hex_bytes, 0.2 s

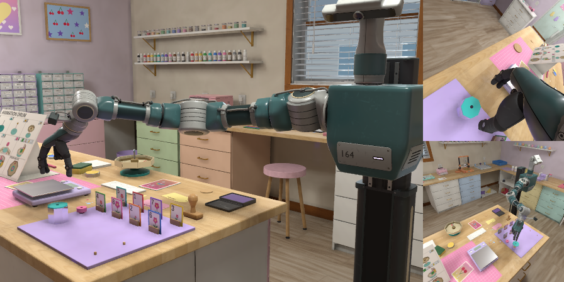R -457 298 1257, -1 100 0, -90 -1 43, 77, tips 14 0 124, 24 93 125, 7 93 125, -10 41 66, -21 39 60. Base. Camera 459, 0 16 99, 100 0 0

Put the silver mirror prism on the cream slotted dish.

82C7F69E58047FC7E932F800800800800800800800800800800800800800800800800800800
